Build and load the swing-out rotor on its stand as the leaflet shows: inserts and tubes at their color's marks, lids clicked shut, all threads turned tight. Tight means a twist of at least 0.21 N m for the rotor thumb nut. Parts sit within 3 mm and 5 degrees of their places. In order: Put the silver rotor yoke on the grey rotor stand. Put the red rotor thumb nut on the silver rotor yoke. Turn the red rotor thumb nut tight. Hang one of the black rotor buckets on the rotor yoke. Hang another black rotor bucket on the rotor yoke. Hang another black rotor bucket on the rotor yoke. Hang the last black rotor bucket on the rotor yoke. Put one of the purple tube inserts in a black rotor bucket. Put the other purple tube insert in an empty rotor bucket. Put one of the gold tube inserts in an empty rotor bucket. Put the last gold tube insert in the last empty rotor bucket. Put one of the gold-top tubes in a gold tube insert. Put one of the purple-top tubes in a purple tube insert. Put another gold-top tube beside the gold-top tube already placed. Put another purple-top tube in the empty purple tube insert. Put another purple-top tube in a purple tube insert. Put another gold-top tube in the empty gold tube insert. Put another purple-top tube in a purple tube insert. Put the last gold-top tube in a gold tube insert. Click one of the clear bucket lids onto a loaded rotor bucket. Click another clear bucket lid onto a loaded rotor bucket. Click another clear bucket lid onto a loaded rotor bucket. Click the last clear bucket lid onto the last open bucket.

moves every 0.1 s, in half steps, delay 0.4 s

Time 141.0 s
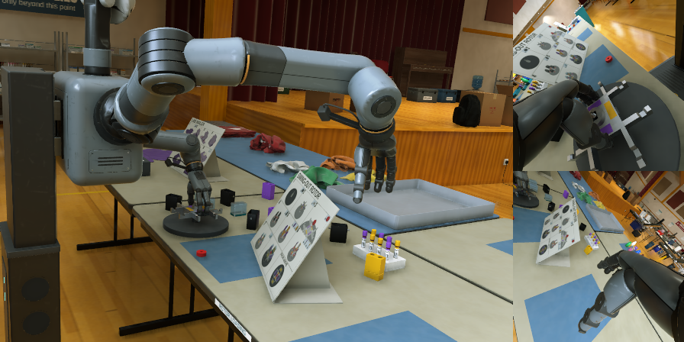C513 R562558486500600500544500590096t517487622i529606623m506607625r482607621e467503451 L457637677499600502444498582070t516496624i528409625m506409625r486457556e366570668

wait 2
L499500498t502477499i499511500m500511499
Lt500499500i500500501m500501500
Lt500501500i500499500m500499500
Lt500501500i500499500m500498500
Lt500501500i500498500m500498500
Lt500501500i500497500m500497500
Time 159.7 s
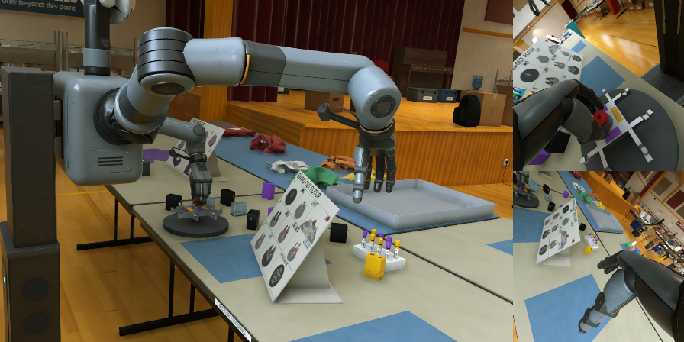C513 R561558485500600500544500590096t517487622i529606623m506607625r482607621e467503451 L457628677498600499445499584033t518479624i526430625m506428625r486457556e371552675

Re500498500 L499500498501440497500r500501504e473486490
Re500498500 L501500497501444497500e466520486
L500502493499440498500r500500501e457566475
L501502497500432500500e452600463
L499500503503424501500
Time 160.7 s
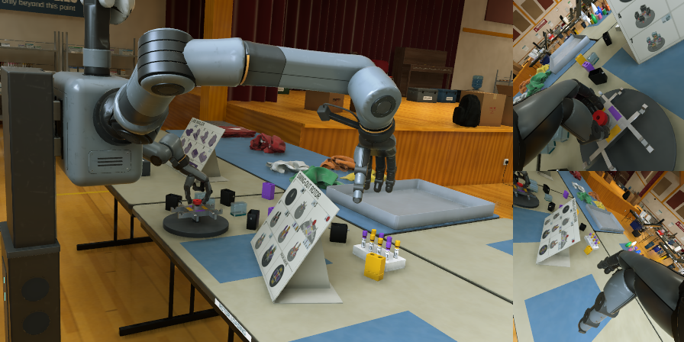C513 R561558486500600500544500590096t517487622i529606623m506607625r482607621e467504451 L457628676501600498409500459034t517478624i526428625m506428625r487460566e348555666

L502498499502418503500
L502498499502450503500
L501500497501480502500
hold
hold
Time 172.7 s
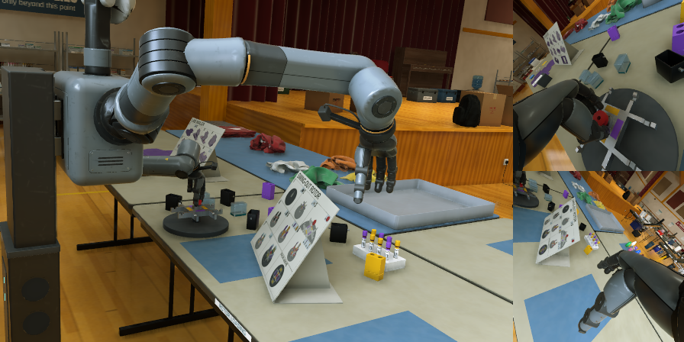C513 R562558485500600500544500590096t517487622i529606623m506607625r482607621e467503451 L458628677502600501496501400034t517478624i526428625m506428625r487460566e365592649

L500500500500502500500t500494500i499506500m500506500
L500500500500506500500t500499500i500501500m500501500e493492509
L498498501500518500500t501489497i500504499m500504498r500500499
L498500501500538500500t502482495i499507498m500506497r500500497
L498500501500570500500t502482495m500507497
L499500503499596498500t502476492i499511497m500509497r500500497e419418537
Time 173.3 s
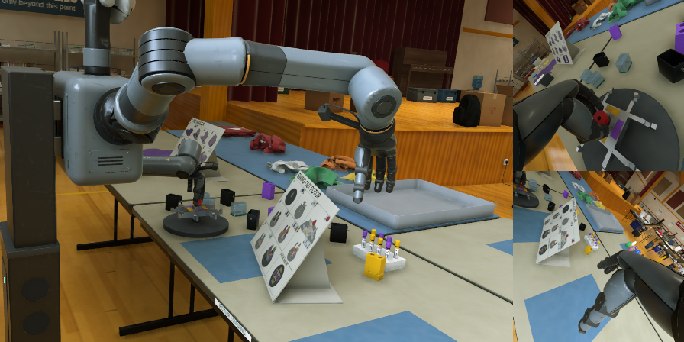C513 R562558485500600500544500590096t517487622i529606623m506607625r482607621e467503451 L458628677502600501496501400028t516476624i525431625m506431625r487460566e366592649

L499500503499608498500t502473490i499513496m500510496r500500497
L499500503499610498500t502472490m500510496
L501500502499606498500t502474491r500500497
L502500499499602498500t502477493i499511497m500509497e510368559
L500500500499588498500t502479493i499510497m500507497r500499497
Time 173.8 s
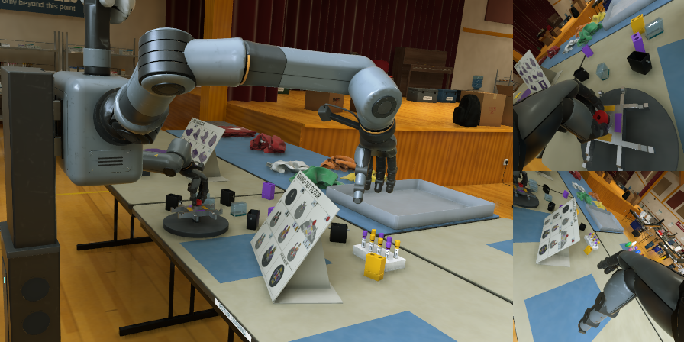C513 R562558485500600500544500590096t517487622i529606623m506607625r482607621e467503451 L458629677501600500448501414023t517473623i525433624m506434623r487460563e353580655

L499500503499570498500t503482495i499508498m500507498
L500500504500564500500t503484495i499507498m500505498r500499498
L500500504500566500500t502485496r500499499
L501500502498572501500r500499499
L503500501498576501500t500481494i499510497m500507497r500499499
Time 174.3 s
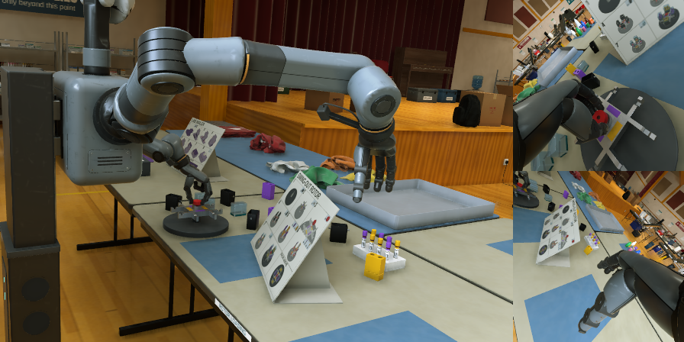C513 R562558486500600500544500590096t517487622i529606623m506607625r482607621e467503451 L457629677500600499400500499022t516472623i525433624m506434623r487459558e352545670

L502498499497586499500t501479493i499511497m500508497
L502498499497600499500t501478492i499512496m500509497
L502498499498610501500t502475492i499514496m500511497
L502498496500612500500e597534507
L502498496500612500500e599516506
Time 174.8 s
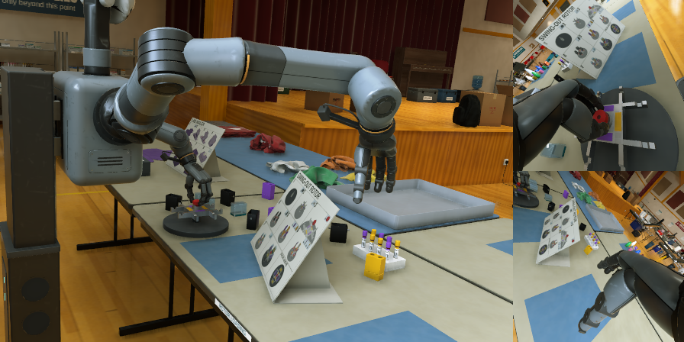C513 R562558485500600500544500590096t517487622i529606623m506607625r482607621e467503451 L457629677499600500416499555023t518472623i525432624m506433623r486458557e360547673

L501500497501610502500t502476492
R499500498 L501498497501600502500t502479493i499511497m500509497
L501498497499582503500t502482495i499509498m500507498e557502494
L498498497499554503500t501484496m500506498
L498498497501524502500t501485496i499508498
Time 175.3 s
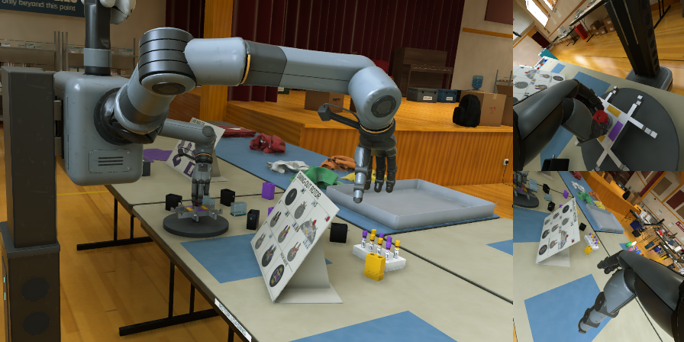C513 R562558486500600500544500590096t517487622i529606623m506607625r482607621e467503451 L457629678499600500499500600022t517472623i525433624m506434624r486457556e381558675

Lt501487496i499507498m500505498
Lt501488497i500506499m500504499
Lt500489498i500505499m500503499
L499500498501490502500t500494499i500502499m500501499
L499500498501476502500t500499500i500500499m500500499
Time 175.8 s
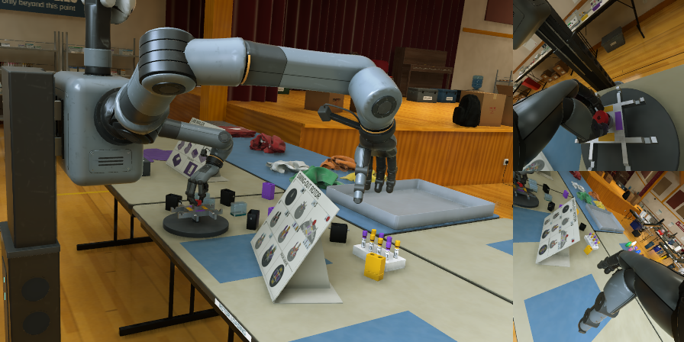C513 R562558486500600500544500590096t517487622i529606623m506607625r482607621e467503451 L457629678498600501558500582023t517473623i525433624m506434624r486457556e394559674

L499500498500448500500t500501500i500499500m500499500
L501500497500416500500i500498500m500499500
L497500499500396500500t501501500i500497501m500497501e425484508
L496500500500390500500t501502499i500496500m500496500
L497498499499392498500t501502499i500498500m500497500
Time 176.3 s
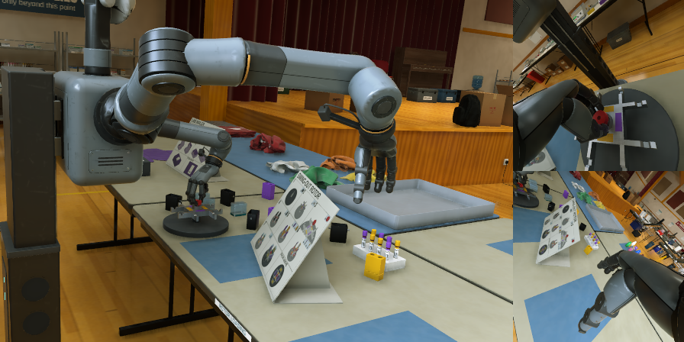C513 R562558485500600500544500590096t517487622i529606623m506607625r482607621e467503451 L457629677498600501547500588025t516475624i525433624m506433624r486457556e393559674

L500500500499390498500i500499500m500498500r500501504
L500498500499394498500t500501500r500502506
L501500502502398499500i500499500r500502508e432440492
L501500502502410499500t500500501
L500500500501422497500m500499500r500500504
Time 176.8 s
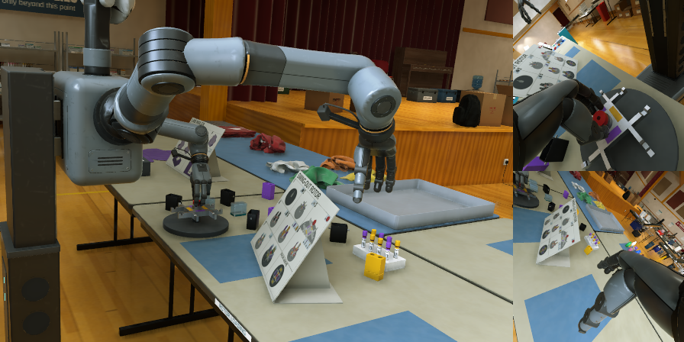C513 R561558486500600500544500590096t517487622i529606623m506607625r482607621e467503451 L457629677498600500445499584033t517478623i526429624m506429624r487458557e368553675

L499500498499432498500e469474491
L500500496499440498500e467516485
L503500493499436498500r500500501e454568469
L501500497502426499500e449606454
L498500504503420498500
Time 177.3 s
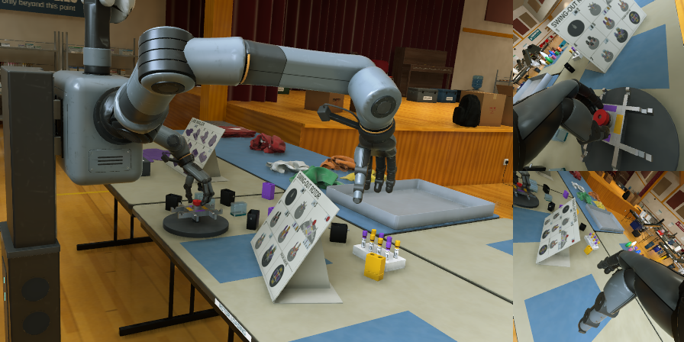C513 R562558485500600500544500590096t517487622i529606623m506607625r482607621e467503451 L457629678499600499402499518034t517479624i526428624m506428624r487460566e356541673

L499498505503408498500
L500498504503396501500
L502500503503392501500
L503500501503394501500
L502500499501410502500
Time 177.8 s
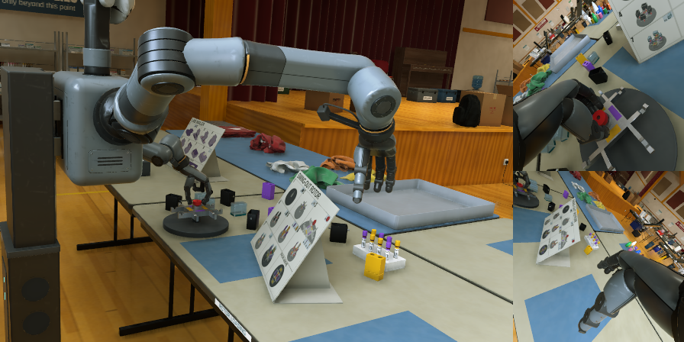C513 R561558486500600500544500590096t517487622i529606623m506607625r482607621e467503451 L457629677501600498409500458034t517478624i526428624m506428624r487460567e347559664

L502498499501430502500e567552479
L499500498502460503500
L499500498
L500500500501498502500
hold
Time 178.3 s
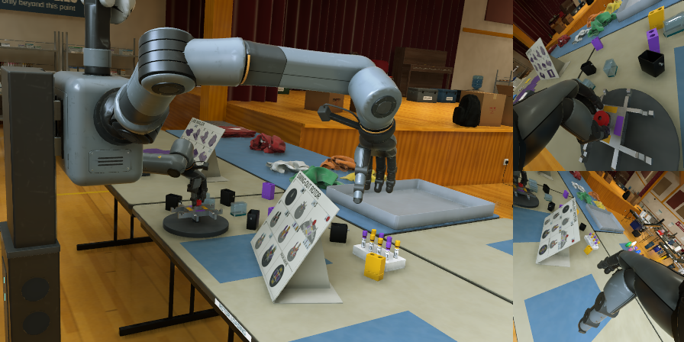C513 R562558485500600500544500590096t517487622i529606623m506607625r482607621e467503451 L458629677503600500477500403034t517478624i526428624m506428624r487460567e358587651

Lt500496500i500502500m500502500
L500500500500502500500t500494500i500504500m500504500
L500500500500506500500i500504500
L500500500500518500500t500500499i500504500m500504500
L498500501500536500500t501490497i500503499m500502499r500500499
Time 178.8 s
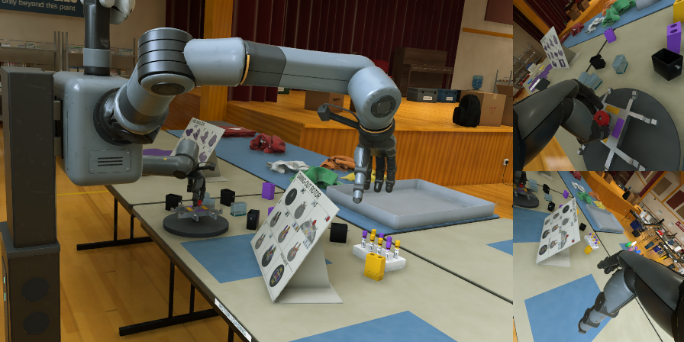C513 R562558485500600500544500590096t517487622i529606623m506607625r482607621e467503451 L458629677501600501489501401034t517478624i526428624m506428624r487460567e364590650

L499500503499566498500t502478493i499508498m500507497r500500497
L499500503499594498500t503467488i499513496m500512495e427416537
L499500503499608498500t504463485i499515495m500515494r500500497
L499500503499608498500r500500497
L500500504499602498500t503466486r500500497
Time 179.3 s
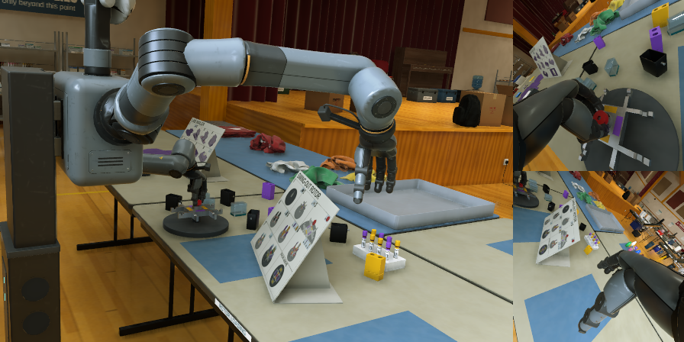C513 R562558485500600500544500590096t517487622i529606623m506607625r482607621e467503451 L458629677501600500461501408023t517474623i525434624m506433623r487459566e356585653

L502500503499592498500t503471489i499513496m500513495r500500497
L502500503499582498500t502477492i499509498m500509497r500500497
L500500504500572500500t502481494i500506498m500507498
L501500506500568500500t501484496i500505499m500506499r500499497
L501500506500570500500t500487497i500504499m500505499
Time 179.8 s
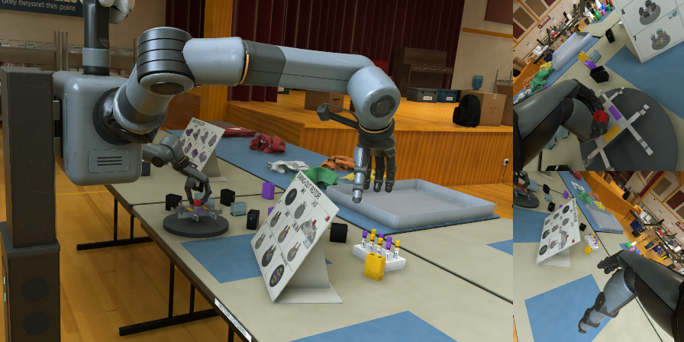C513 R561558486500600500544500590096t517487622i529606623m506607625r482607621e467503451 L457629676500600499404500471021t517472623i525435624m506433623r487459561e347562663

L502500503499578498500t499488497
L503500501497584499500t499489497r500499499
L503500501497594499500m500505498
L504500500498604501500
L503500498498610501500t500486497i500506499m500506498r500499500
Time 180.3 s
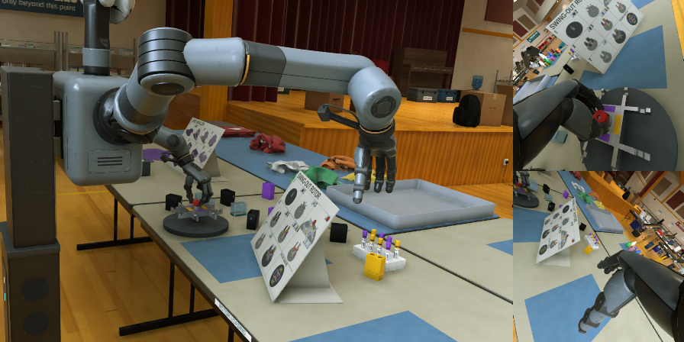C513 R561558485500600500544500590096t517487622i529606623m506607625r482607621e467503451 L457629677499600500411499545023t518472623i525433624m506433624r487458557e357547672

L502500496498612501500t500484495i500507498m500508497
L502500496500612500500t500482495i499508498
L502500496500610500500t500483495i500506498e591508499
L501498495499600503500m500507498
L501498495499584503500e557490498
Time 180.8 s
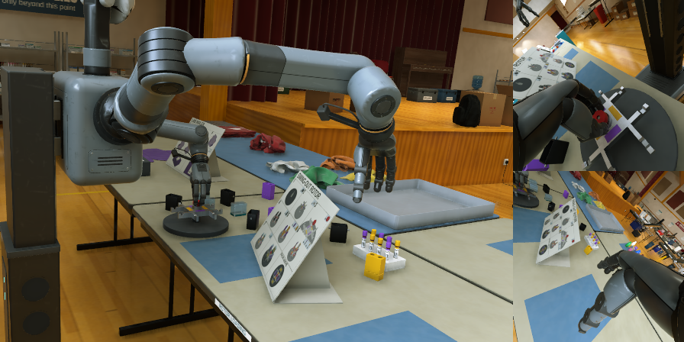C513 R562558486500600500544500590096t517487622i529606623m506607625r482607621e467503451 L457629678498600500476500597023t517472623i525434624m506433624r486457556e373558674

L501498495499554503500e533482501
L499498494501524502500
L499498494500508500500
hold
Lt501484496i500505499m500506498
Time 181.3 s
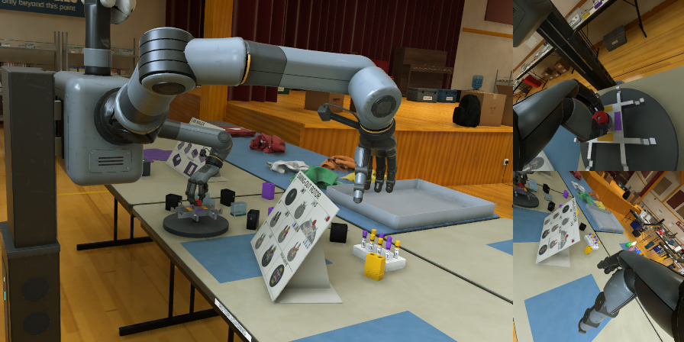C513 R562558486500600500544500590096t517487622i529606623m506607625r482607621e467503451 L457629678498600501561500579022t517473623i525434624m506433624r486457556e395559674

L499498494498490501500t500492498i500502499m500503499
L499498494498476501500t500501500i500499500m500500501
L499500494500448500500m500499500
L501500495500416500500t500501500i500498500m500498500
L499500498500398500500t500501499i500498500m500497499e432488508
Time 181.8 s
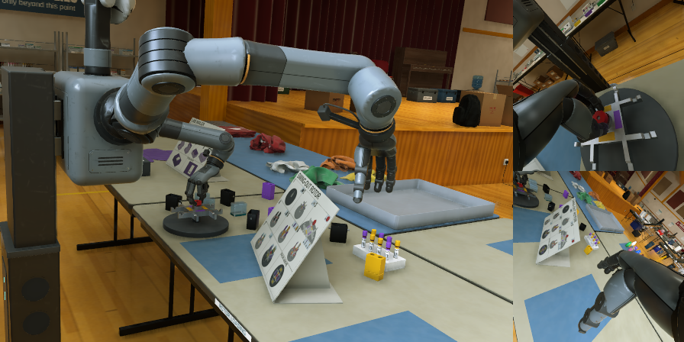C513 R562558486500600500544500590096t517487622i529606623m506607625r482607621e467503451 L457629678498600502562500579023t517473624i525434624m506433624r486457556e395558674

L498500501500392500500t501501500i500497500m500497500
L498500501500392500500t501501500i500499500
L499500498499392498500
L500498500499390498500t500501500i500499500r500501503e413448494
L500498500500392500500i500498501m500499500r500501505
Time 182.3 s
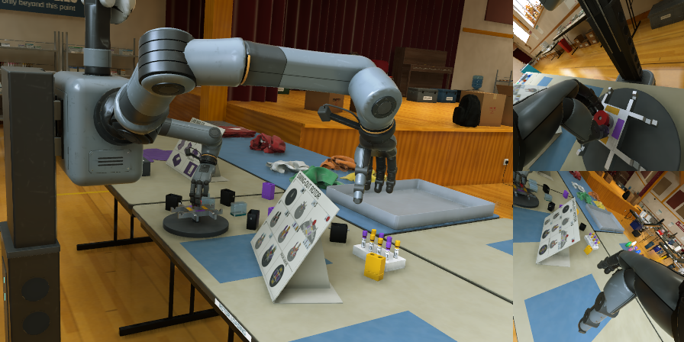C513 R562558486500600500544500590096t517487622i529606623m506607625r482607621e467503451 L457629677497600501490499599030t516477623i526431624m506430624r486457556e380556675

L500500500499404498500t500501500r500501505
L500500500501422497500r500501505
L499502498499436498500r500501505
L501502497499438498500i500499500r500501504e468502486
L500500496499436498500e455546476
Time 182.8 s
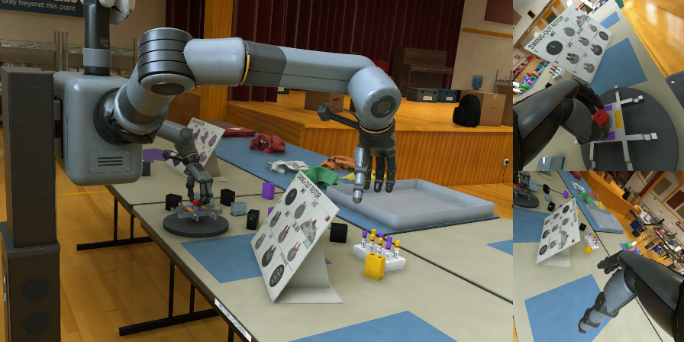C513 R562558485500600500544500590096t517487622i529606623m506607625r482607621e467503451 L457629677498600499415498553032t516478624i526429624m506429624r487458560e363546674

L500500496501436497500e452578466
L497500499502434499500e459596459
L499500503503418501500
L499500503503400501500
L502498503503392501500
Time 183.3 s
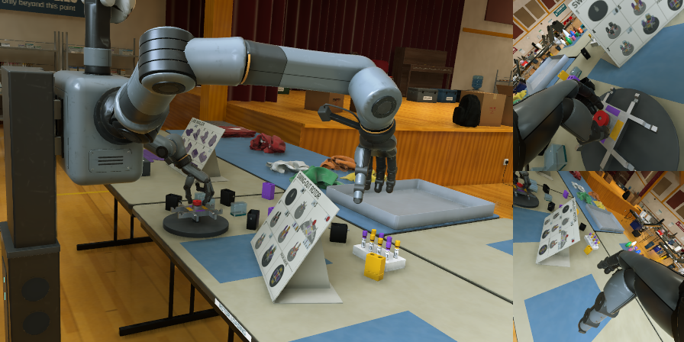C513 R562559486500600500544500590096t517487622i529606623m506607625r482607621e467503451 L458629677500600498400499495034t516478624i526428625m506428624r487459566e353544671

L501500502503392501500
L502500499503404501500e564584466
L502500499503424501500
L500500500503456501500
L499500498501482502500
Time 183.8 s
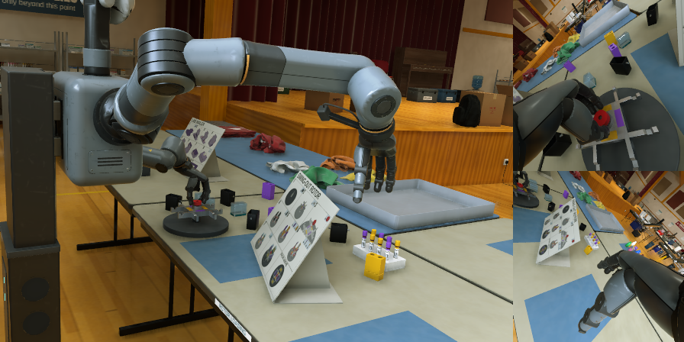C513 R561558485500600500544500590096t517487622i529606623m506607625r482607621e467504451 L457629677501600499438500421034t517478624i526428625m506428624r487459566e349573658

hold
hold
L500500500500502500500t500498500i500502500m500501500
L500500500500506500500t500495500i500505500m500504500
L500500500500518500500t500495500i500505500
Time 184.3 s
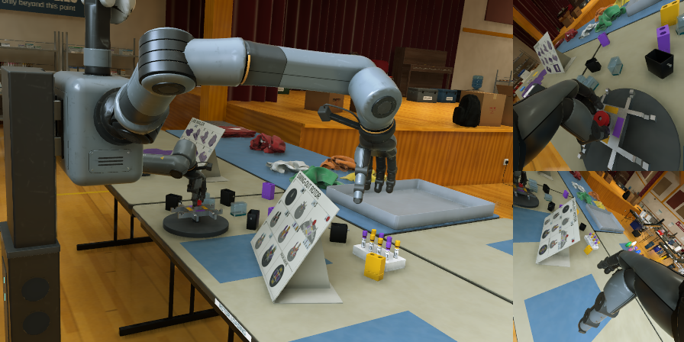C513 R562558485500600500544500590096t517487622i529606623m506607625r482607621e467503451 L458629677502600501481501402034t516478624i526428625m506428624r487459566e361587652

L500500500500536500500t501500500i500504500m500504500
L499500503500564500500t501491498i500504499m500502499
L499502503500590500500t502478493i499510497m500508497r500500498e437416535
L498500501499602498500t503466487i499515495m500513494r500500497
L499500503499604498500m500512495
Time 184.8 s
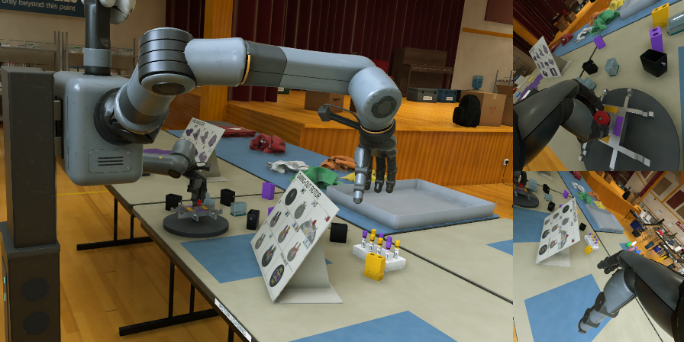C513 R562558485500600500544500590096t517487622i529606623m506607625r482607621e467503451 L458629677502600501471501404027t517476624i525432625m506432624r487459566e359586653

L501500502499594498500t502469488i499515495m500514495r500500497
L503498501499586498500t501471489i499514495m500513495r500500497e520380553
L502500503497578499500t501476492i499512497m500511497
L500498504499570498500t501479494i499509498m500509498r500500497
L500498504500564500500t501482495i500507498m500507498
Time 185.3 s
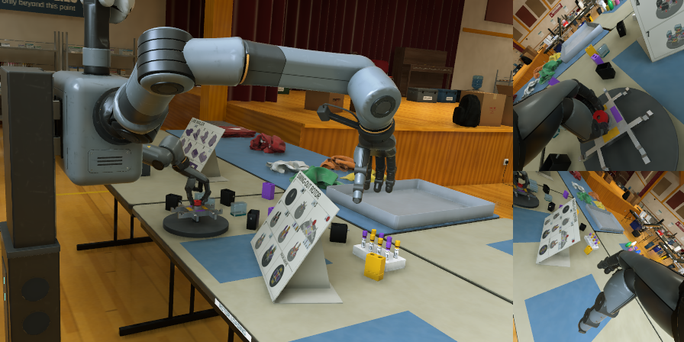C513 R561558485500600500544500590096t517487622i529606623m506607625r482607621e467503451 L458629677500600499409500459021t518472623i525435624m506434623r487459563e347565662

L500500504500566500500t500486496i500505498m500505498r500499497
L502500503500574500500t499491498i500504499m500503499
L504498502497584499500t499493498i500503499r500499498
L503498501497594499500t499489497i500506499m500506498r500499499
L503500498497600499500t499483495i499509498m500508497
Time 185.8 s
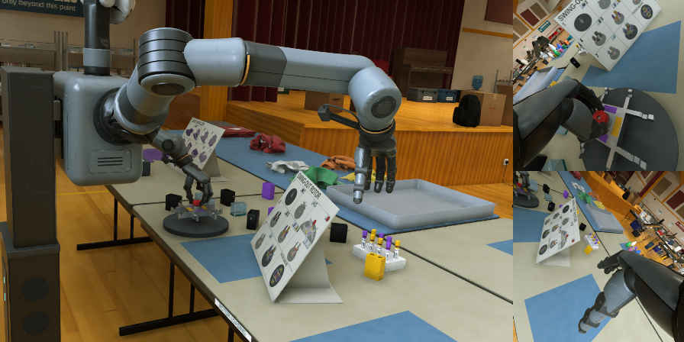C513 R562558485500600500544500590096t517487622i529606623m506607625r482607621e467503451 L457629677499600499403499525022t518473623i525434624m506433624r487459559e355542672

L503498498500604500500t500482495m500509497
L503498498500606500500i499509498m500509497
L502498496499606503500t500483495e595516503
L502498496501606502500t500484496i500507498m500508498
L501498497500592500500t500485496i500506498m500507498
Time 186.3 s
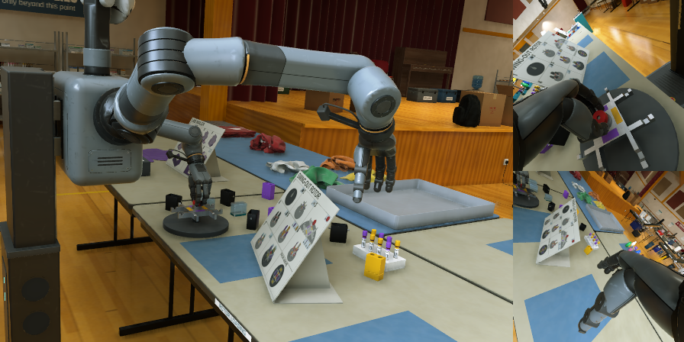C513 R561558486500600500544500590096t517487622i529606623m506607625r482607621e467503451 L457629677498600499454500589022t517473623i525435624m506433624r486458557e368554674

L501498497498576501500t500487497i500505499m500506498
L500498496499548503500t499488497i500504499m500505498e536498497
L500498496501520502500t499489497
Lt499489498i500503499m500504499
Lt499490498
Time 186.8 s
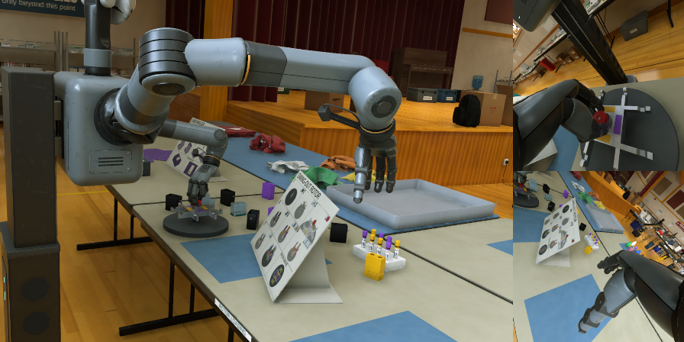C513 R562558486500600500544500590096t517487622i529606623m506607625r482607621e467503451 L457629678498600501548500588022t517473623i525435624m506434624r486458557e392559674

Lt499491498m500503499
L501498495500490500500t500496499i500501500m500502499
L502498496500474500500t501500500i500499500m500500499
L502500496500446500500t500501500m500499500
L501500497500414500500t500501500i500498500m500498500
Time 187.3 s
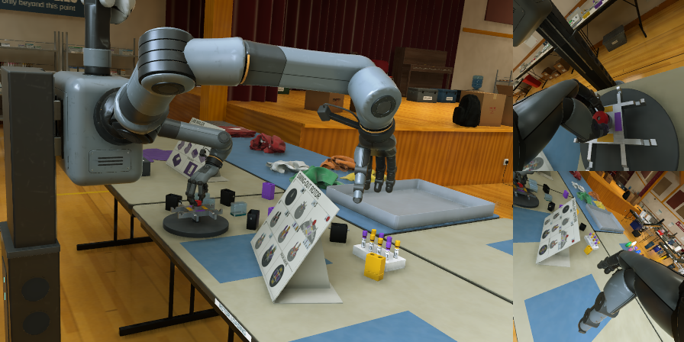C513 R562558486500600500544500590096t517487622i529606623m506607625r482607621e467503451 L457629678498600502555500583023t517474624i525435624m506434624r486458557e394559674

L500500500500396500500t500502500i500498500m500497500
L500500500500394500500t501503500i500497500m500496500e413476503
L498500501499392498500m500498500
L498498501499392498500i500498500
L500498500499396498500t500500499i500498500m500499500r500501505
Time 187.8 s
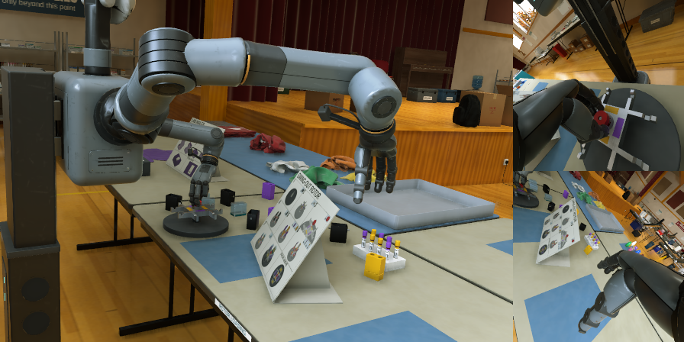C513 R562558485500600500544500590096t517487622i529606623m506607625r482607621e467503451 L457629677497600501508499600028t516477624i525433625m506432624r486458557e387558675

L500500500500400500500t500499500i500498500e438436493
L498502501502410499500r500501505
L498502501501426497500r500501505
L499500498501436497500r500501505e467490487
L501500497499438498500e461524481
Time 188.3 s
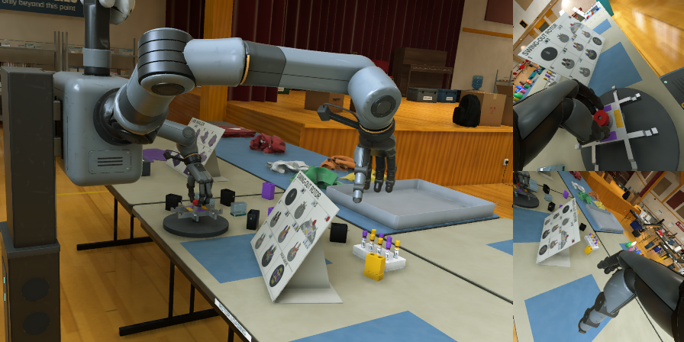C513 R561558485500600500544500590096t517487622i529606623m506607625r482607621e467504451 L458629677498600499416498554034t517479623i526429625m506429624r487459560e361546674

L501500495499434498500e453574468
L501500497502428499500e452608454
L498500504503420501500m500500501
L498500504503408501500
L499500503503396501500
